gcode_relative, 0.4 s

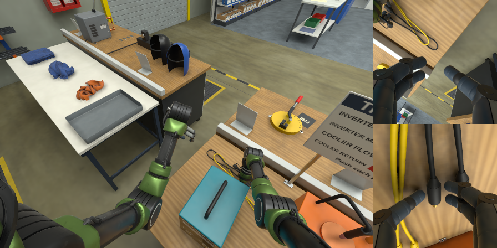R 570 -262 25, 6 -31 -95, 78 -58 24, 29, tips 0 -23 145, 12 22 146, -12 23 147. L 622 96 311, 23 -37 -90, 16 93 -34, 27, tips 0 23 146, 12 -21 146, -12 -22 147. Base. Camera 114 13 978, 66 11 -74, 17 -99 0

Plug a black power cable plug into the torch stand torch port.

T1 G91 G1 X-0.6 Y0.6 Z-1.1 A0.0 B0.0 C0.0 S27.3
T1 M100 (thumb) 0.0 1.8 0.4
T1 M100 (index) 0.0 -1.5 0.5
T1 M100 (middle) 0.0 -2.5 0.8
T2 G91 G1 X0.0 Y0.0 Z0.0 A0.0 B0.0 C0.0 S26.3
